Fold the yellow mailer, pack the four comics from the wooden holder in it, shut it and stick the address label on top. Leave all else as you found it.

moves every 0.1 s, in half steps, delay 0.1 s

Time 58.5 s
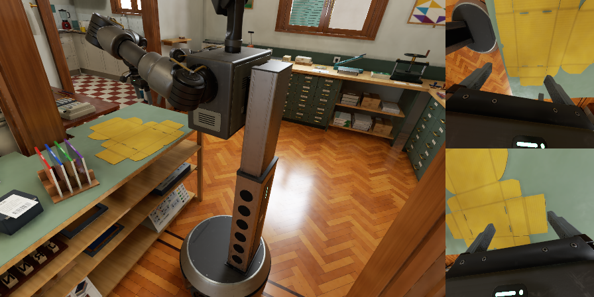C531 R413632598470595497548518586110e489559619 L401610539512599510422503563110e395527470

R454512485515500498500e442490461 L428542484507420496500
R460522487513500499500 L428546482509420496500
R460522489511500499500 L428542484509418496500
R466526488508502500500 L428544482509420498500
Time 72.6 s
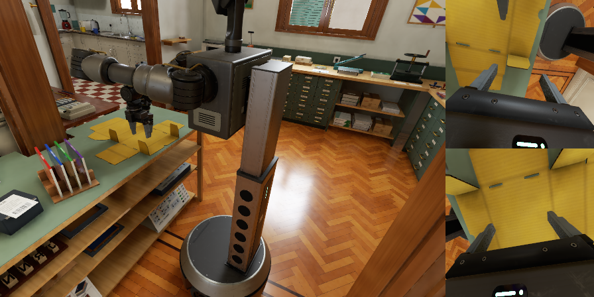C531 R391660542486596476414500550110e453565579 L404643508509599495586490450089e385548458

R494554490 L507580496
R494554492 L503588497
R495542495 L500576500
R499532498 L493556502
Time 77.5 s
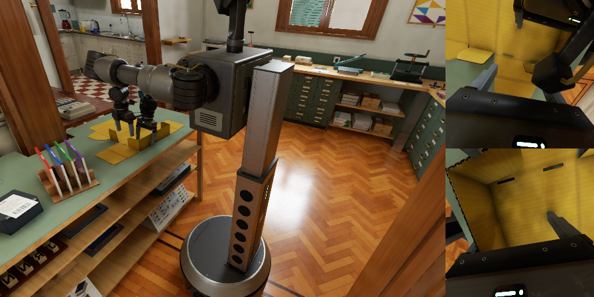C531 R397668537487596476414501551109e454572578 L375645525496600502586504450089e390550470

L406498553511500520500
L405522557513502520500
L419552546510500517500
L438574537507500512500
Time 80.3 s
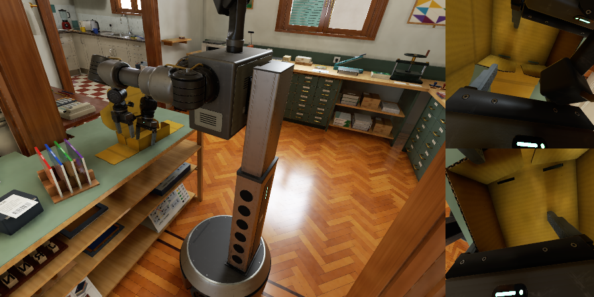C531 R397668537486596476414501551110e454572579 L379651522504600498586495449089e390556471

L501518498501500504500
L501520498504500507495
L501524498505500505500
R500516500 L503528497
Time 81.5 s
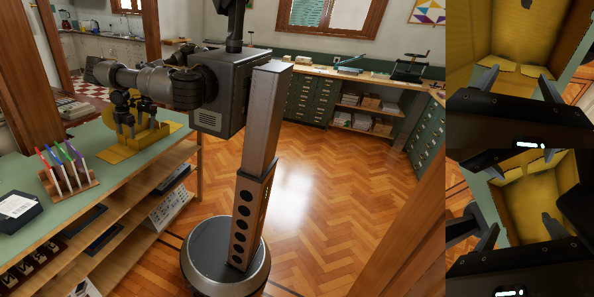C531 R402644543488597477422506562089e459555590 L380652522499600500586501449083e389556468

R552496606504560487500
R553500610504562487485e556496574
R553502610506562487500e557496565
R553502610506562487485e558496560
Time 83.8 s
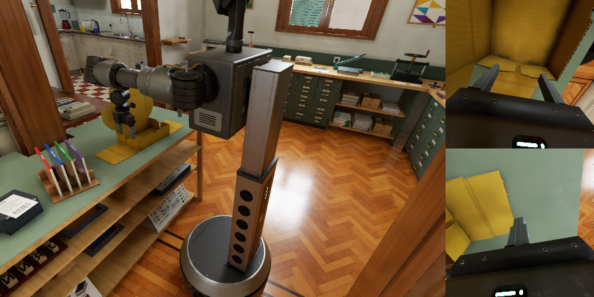C531 R436658609500600500551500586000e490564619 L380652522499600500586501449083e389556468

hold
hold
R486534505 L503528497
R478562506e475532479 L503528497500500500497
R476570504e472536476
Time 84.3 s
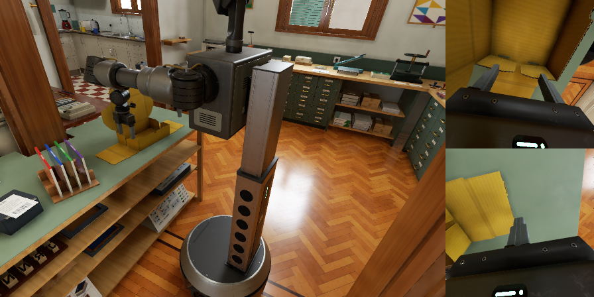C531 R435661609500600500551500586000e488568617 L380652522499600500586501449083e389556468

R481548501
R487526494 L504528495
R492510492
R491504489
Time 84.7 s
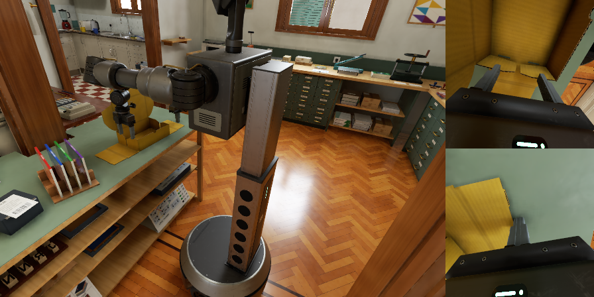C531 R432670609500600500551500586000e484571615 L380652522499600500586501449079e389556468

R491502489
R492500492
R494496492
R494490492
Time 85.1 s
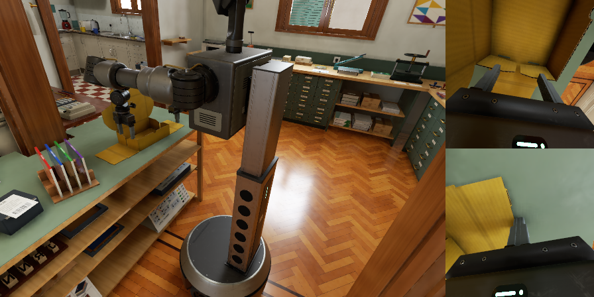C531 R432670609500600501551499586000e484571614 L380652522499600500586501449078e389556468

R492484492 L504526495501500498500
R490476491493498502500
R491470489488498505500
R489466487480500511500
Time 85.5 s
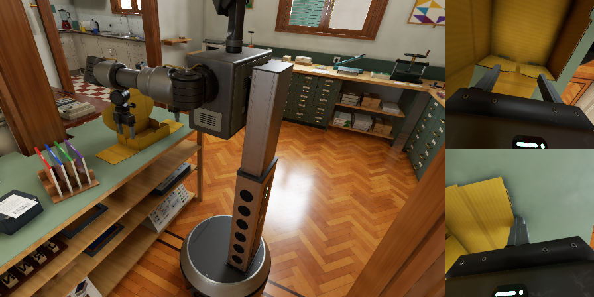C531 R432666609500600500551500586000e485569616 L380652522500600500586500449079e389556468

R488468484473500515500
R486476482466500520500 L505526497
R486484477461498522500
R483494472460500524500
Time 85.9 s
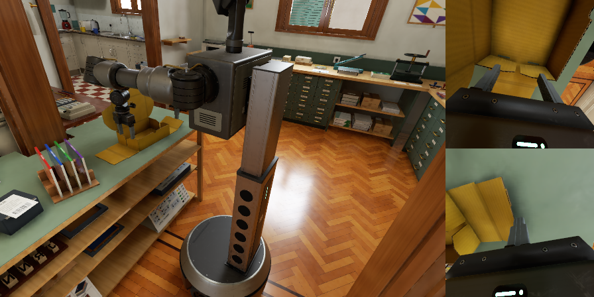C531 R431661607490598483550519584000e494569621 L380652522500600500586500449079e389556468

R479498469461500522500
R477500464468498518500
R477498464473498515500e515516504
R473482461478498511500
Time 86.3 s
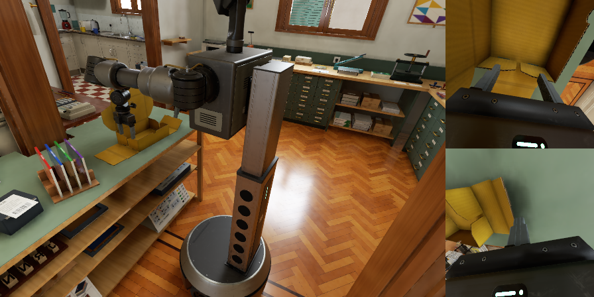C531 R429659603478590463546543578000e501572623 L381652522499600500586500449079e389556468

R474466460483500510512 L499526498
R471456455488500507500 L499526498
R471458457493500504533
R469464454
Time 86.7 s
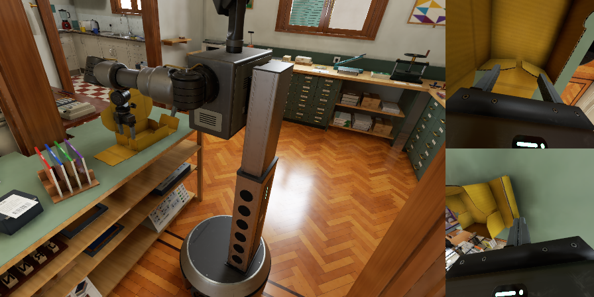C531 R425652596473585455543553573015e501571624 L381652522500600500586501449079e389556468

R467474454501498498533
R468488452507500496500
R466500449510500492529
R466514451512500493500
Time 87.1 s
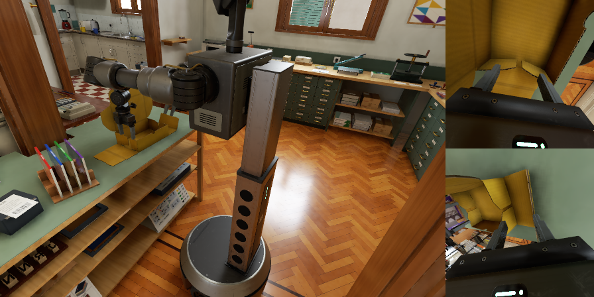C531 R420647587474586456543551574062e495569621 L381652522499600500586501449079e389556468

R468526452512500493512
R468538452508500494500
R468544452503500497492e460520470
R471546457494500500500e473524478
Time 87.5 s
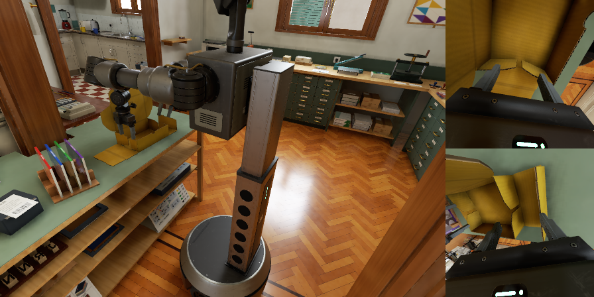C531 R414647578478590463546543578079e486569616 L381652522500600501586501449079e389556468

R475544464490500506483e489532487
R475532470498500506500
R473516470512500508500
R477514477524500504500
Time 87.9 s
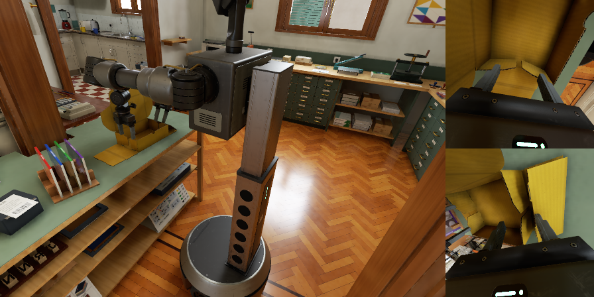C531 R410653571476589462545545577062e482573613 L381652522499600500586501449079e389556468

R484518489529502502496
R490520499529502500500
R493522504531504500495
R494530507534504503500
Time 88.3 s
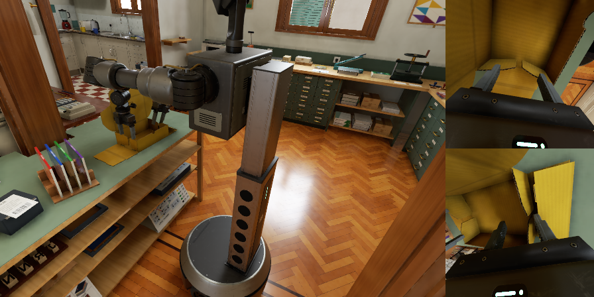C531 R408656569474594479545531584053e477572609 L381652522499600501586501449079e389556468

R492536508537506508488
R494540513540506513500
R496536515540508513487
R499530518537508515500e480512476
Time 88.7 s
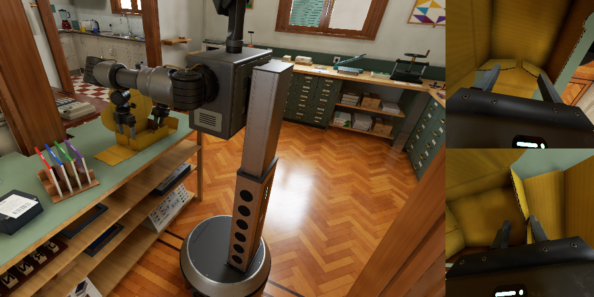C531 R407662571468595503547513588034e473575604 L381652522500600501586501449079e389556468

R497520518533508517482
R500512521523506515500
R503506519512504508500
R504506516506502502500
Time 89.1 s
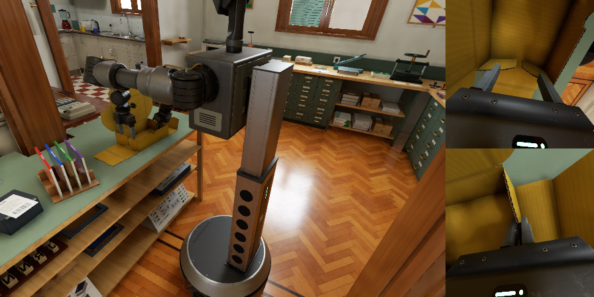C531 R408665574459589522550501587009e472576602 L381652522500600501586501449079e389556468

hold
R498506501
R496508501
R496516501
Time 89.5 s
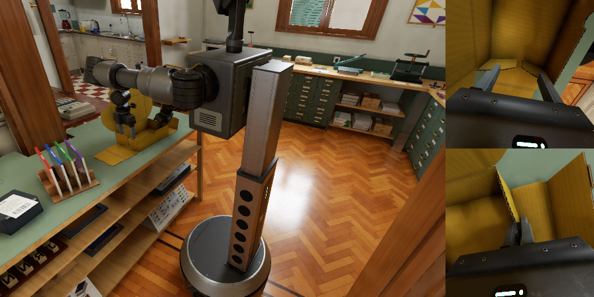C531 R408665575459588524551500586009e472577602 L381652522499600501586501449079e389556468

R496524501
R496530501
R496530501
R496532501
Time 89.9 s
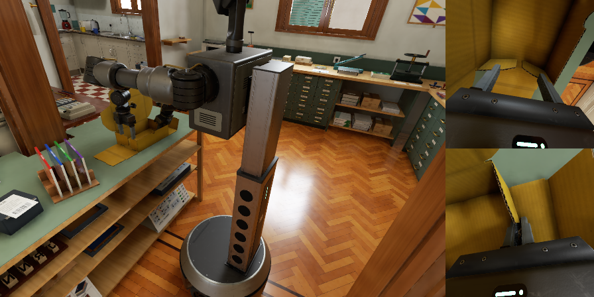C531 R408668575459588524551500586009e472579602 L381652522499600501586501449079e389556468

R496536501
hold
R496536499499500498497
hold
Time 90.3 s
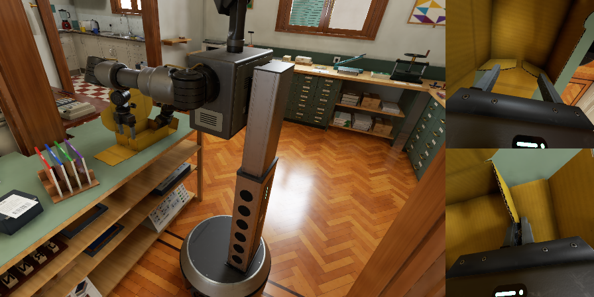C531 R408668575458588524551500586009e472579602 L381652522500600501586501449079e389557468

hold
L497526495
R498536501496498499503
L499526498
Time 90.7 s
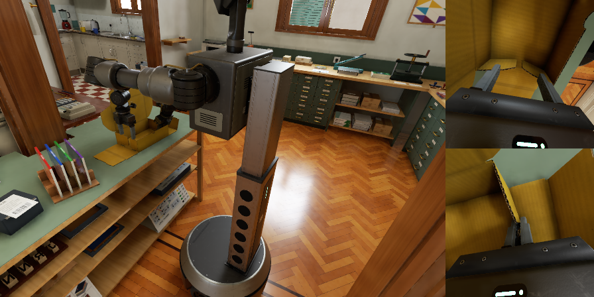C531 R408668575459588526552499586006e471579601 L381652522500600501586501449079e389557468

hold
hold
hold
R498516501e501498502 L496526493
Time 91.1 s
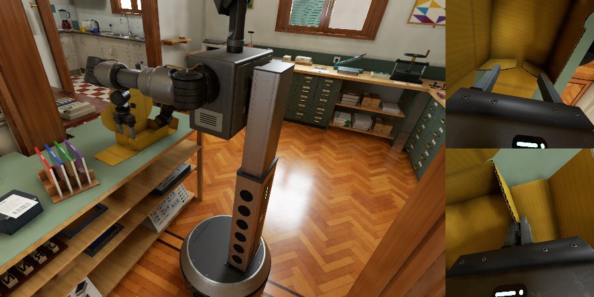C531 R408668575459588525552499586007e472579601 L381652522500600501586501450079e389557468

R498496501497498497514 L494526490
R495486496497496497500 L493526488
R490476491498496499500 L492526485
R492448492 L489526480
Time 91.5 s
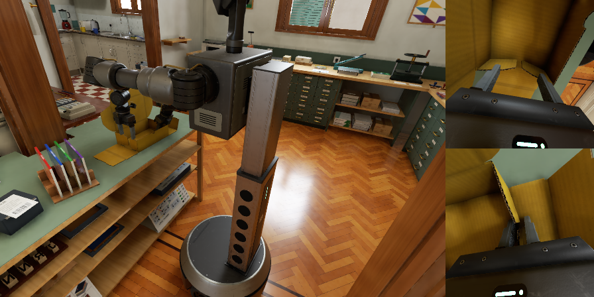C531 R408666575460588524550500586021e471577601 L380652522500600501586501449078e388556467

R495420496 L489526480
R496402505499500498500e498430516
R503410511495500495495e505430520
R513430527489498489500
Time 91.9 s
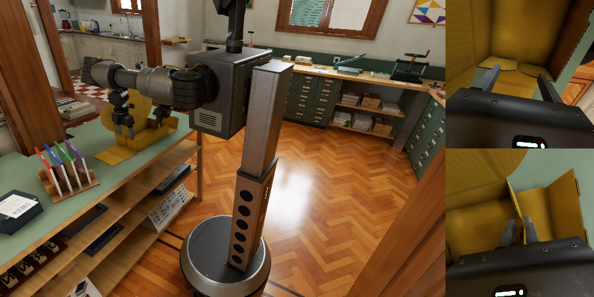C531 R408651574459589523549500587021e471566604 L379652520500600501586501449079e388556465

R524450540484498483494
R535470555479498478500
R539482561474498474497
R542488566473498472500
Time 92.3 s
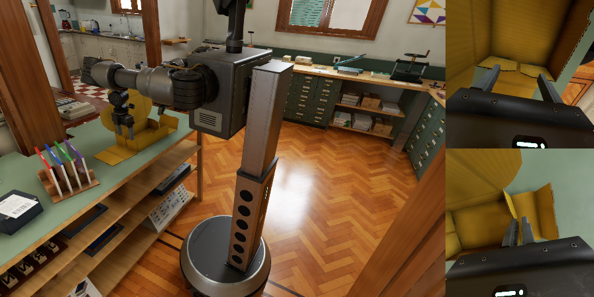C531 R414642582469594513549504587005e479559612 L379652520500600501586501449079e388556465

R543486564473498472495
R543486564473498472500e532472526
R540486559474498474500e524464517
R527490545480498482500e514466508
